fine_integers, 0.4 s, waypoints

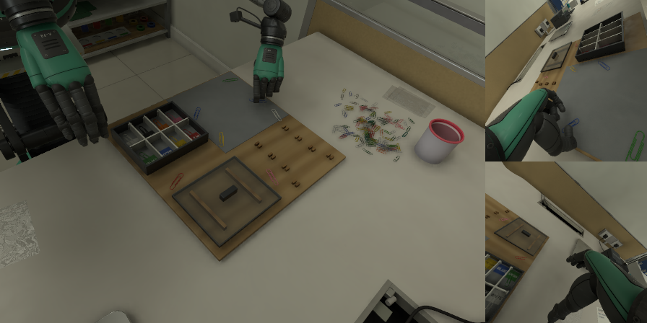R 430 9 207, 0 0 -100, 100 0 0, 96, tips 15 -12 123, 21 106 124, 4 106 125, -13 107 122, -28 104 102. L 402 455 29, 2 -3 -100, -70 71 -4, 16, tips 17 -25 106, 17 -69 108, 6 -43 74, -10 -40 66, -22 -39 59. Camera 892 -104 609, -43 49 -75, 64 76 13
43045,944,20715,-22212,-22206,0,9600,1493,-1202,12307,2112,10563,12425,394,10632,12533,-1256,10667,12163,-2816,10435,10224,40193,45501,2932,-11918,28979,-580,1613,1726,-2508,10645,1689,-6913,10817,596,-4328,7398,-997,-4000,6613,-2155,-3900,5937

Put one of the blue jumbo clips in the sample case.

43050,927,20715,-22209,-22211,-5,9600,1492,-1200,12307,2112,10562,12425,393,10631,12533,-1256,10666,12164,-2816,10434,10224,40404,46436,1694,-12136,28810,-481,1619,1731,-2452,10645,1659,-6902,10807,585,-4350,7392,-1000,-4003,6595,-2108,-3907,5887
